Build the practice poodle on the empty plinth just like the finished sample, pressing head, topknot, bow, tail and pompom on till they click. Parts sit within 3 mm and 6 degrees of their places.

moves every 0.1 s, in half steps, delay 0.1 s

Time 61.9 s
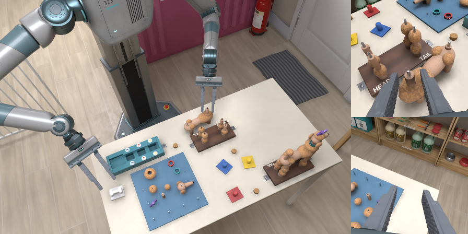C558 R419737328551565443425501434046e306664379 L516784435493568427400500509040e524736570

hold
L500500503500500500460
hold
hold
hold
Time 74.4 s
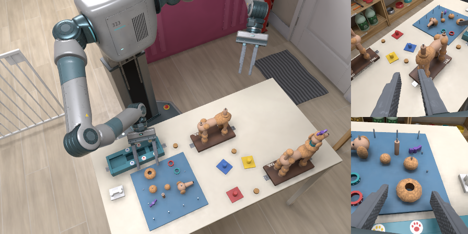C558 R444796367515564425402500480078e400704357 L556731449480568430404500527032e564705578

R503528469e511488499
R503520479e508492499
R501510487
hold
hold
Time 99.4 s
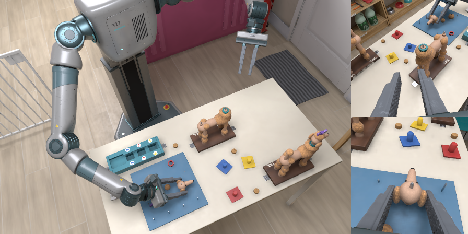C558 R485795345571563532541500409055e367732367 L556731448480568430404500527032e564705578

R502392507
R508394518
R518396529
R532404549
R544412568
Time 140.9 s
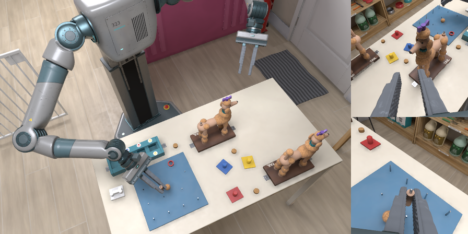C558 R466776336565565461449500414012e338723370 L556731448480568430404500527032e564705578

R554432587501486498500e543498481
R561446601500484500500e554510483
R563452605500484500500e563516486
R564456606500484500500e573518486
R566458607500484500500e577520487
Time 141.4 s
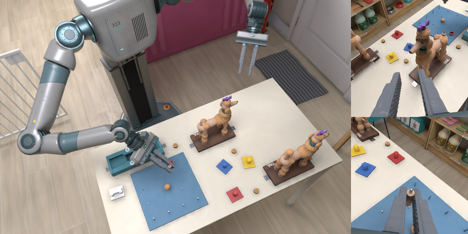C558 R477762354569565467457500410012e346723366 L556731448480568430404500527032e564705578

R566460607500484500500e584518488
R566458607501482498500e590516491
R566458607501482498500e594516492
R563458608500482500500e602514496
R563460608500484500500e608510498
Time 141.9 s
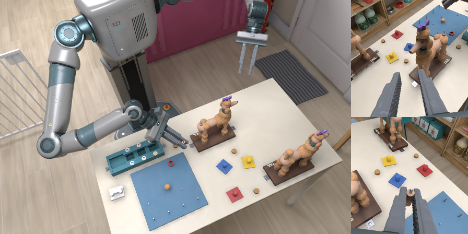C558 R492753377573564476469500405012e365727364 L556731448480568430404500527032e564705578

R561464606500484500500e608510504
R560478602500484500500e601514511
R555494593500486500500e591520518
R540506569e566520518
R526508546501494498500
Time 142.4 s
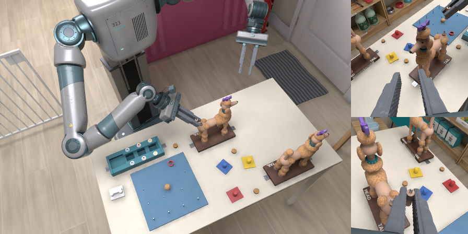C558 R505748399575565485480500402012e387730366 L556731448480568430404500527032e564705578

R510506525
hold
hold
hold
hold
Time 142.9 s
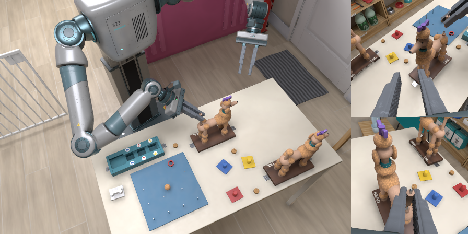C558 R509749405575565487483500402012e392732368 L556731448480568430404500527032e564705578

R500510500
R500522500498500499500
R500528500
R498526499
R497522500
R497518500
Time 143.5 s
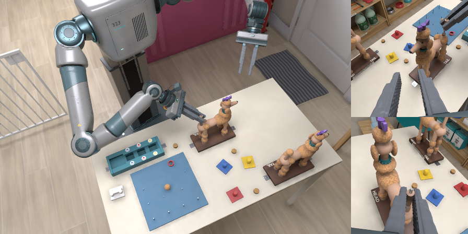C558 R510753405576564487483500402012e391734369 L556731448480568430404500527032e564705578

R497516500
R497514500
hold
hold
hold
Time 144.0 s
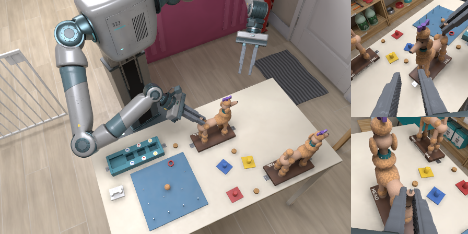C558 R510757405576564487483500402012e389737370 L556731448480568430404500527032e564705578

hold
R497504500
R497510500
R497514500
R496518502
R496522502
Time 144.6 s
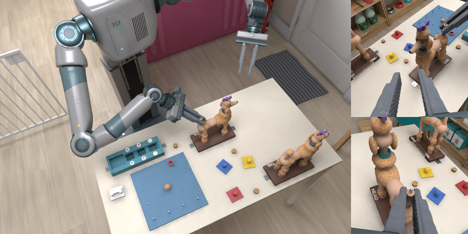C558 R510757405576563486483500402012e389737371 L556731449480568430404500527032e564705578

R497526500
R497528500
hold
hold
R497512500e508492494
R497500500
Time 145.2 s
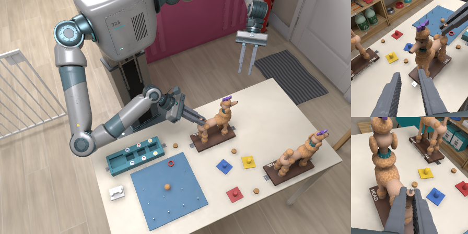C558 R510758405577562486483499401012e388738371 L556731449480568430404500527032e564706578

R497498500
R496498502500500503515
R496498502
hold
hold
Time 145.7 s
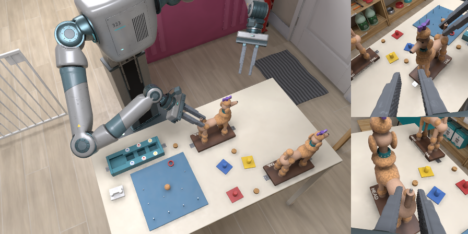C558 R510758405576564487483500402027e389737370 L556731448480568430404500527032e564706578

hold
hold
R482484503
R463472503500500500503
R440472487500504500500
R423486467500506500503
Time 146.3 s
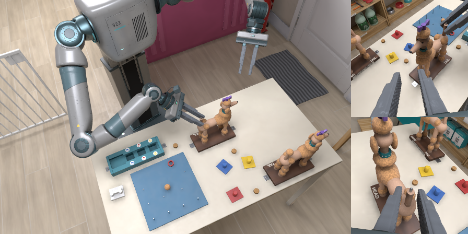C558 R507756405575564487483500402030e388736369 L556731448480568430404500527032e564706578

R415512442500510500500e396486489
R415532424500512500503e381486494
R416544414500514500500e377484502
R417548412500516500503e380484507
R419550411500516500500e385480511
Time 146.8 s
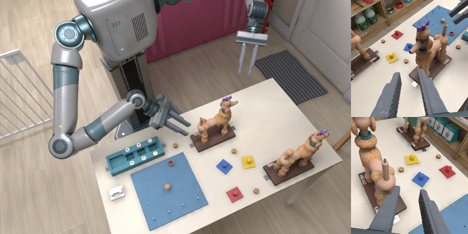C558 R491759393574564481476500403036e367733368 L556731448480568430404500527032e564705578

R419550411500516500504e389478515
R417550409500514500500e395476517
R417550409500514500503e404474520
R419550411500514500500e412472519
R419550411500516500503e422470520
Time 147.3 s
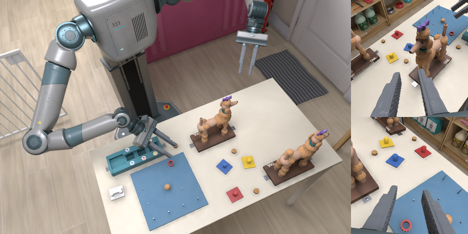C558 R475768375572565474466500406046e343728371 L556731448480568430404500527032e564706578

R419550411500516500500e429472521
R423552415500514500500e440478520
R447564430500512500500e467498517
R475572446e494526519
R498564469e510540519
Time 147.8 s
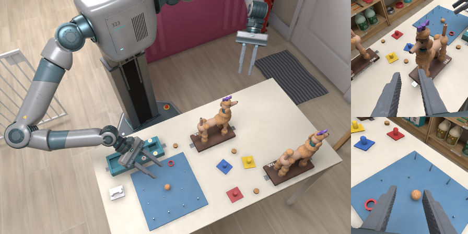C558 R458781354568565466455501411049e328723375 L556731448480568430404500527032e564706578

R506548484e514540517
hold
R501510498
hold
R499500502
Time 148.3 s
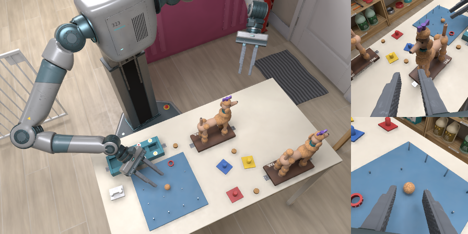C558 R458791350568565465454500411049e329729378 L556731448480568430404500527032e564705578

hold
hold
R508508497e510518506
R516520490e522534511
R526532485
R533536483
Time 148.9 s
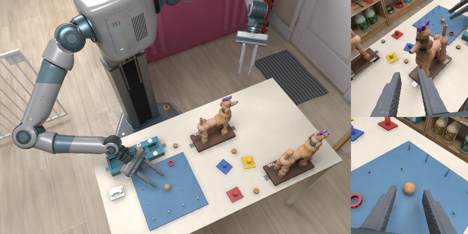C558 R459793349568565465454500411049e331731379 L556731448480568430404500527032e564706578

R535536480497502500500
R534534482
R527526487
R519518490500500500500
hold
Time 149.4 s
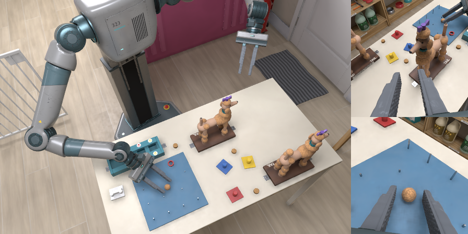C558 R467801345567565464453499411049e339739380 L556731448480568430404500527032e564706578

hold
hold
hold
R497498500500500500460
R499498502500500500460
R497500500500500500460
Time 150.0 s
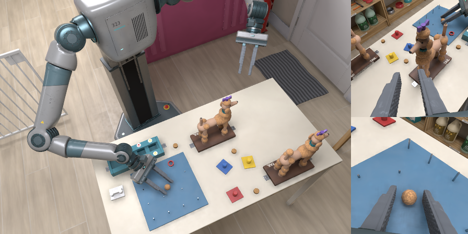C558 R468802345568565465454500411043e340739380 L556731448480568430404500527032e564706578

R499500502500500500490
R499500502500500500490
R499500502500500500490
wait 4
R499478502
R499454502
R498422499e493462475
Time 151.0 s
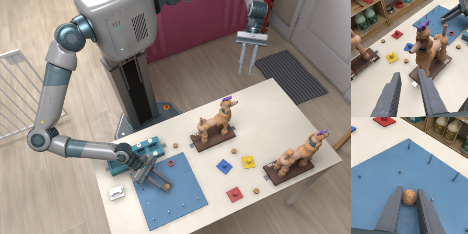C558 R468800345567565465454500411026e340739380 L556731448480568430404500527032e564706578

R498406499e492452469
R499396502e493450468
R502392504e498452469
R506392511e501458472
R513394522e511464472
